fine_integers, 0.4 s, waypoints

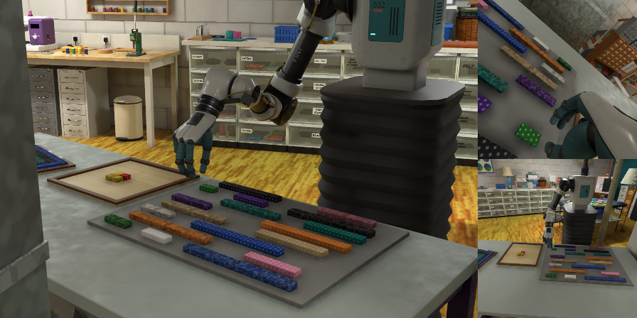R 410 -333 898, 0 0 -100, 99 -15 0, 27, tips 15 26 125, 24 67 126, 6 68 126, -10 40 66, -21 39 59. Base. Camera 1543 470 1316, -82 -50 -27, -52 86 0
40978,-33297,89754,-23818,-20442,62,2671,1454,2574,12463,2373,6718,12583,649,6772,12571,-981,4002,6582,-2127,3927,5920,0,0,0

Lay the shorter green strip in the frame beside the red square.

40341,-30215,87911,-23966,-20552,-227,2675,1457,2584,12464,2376,6790,12580,648,6695,12571,-986,3998,6569,-2122,3948,5889,1,1,-4
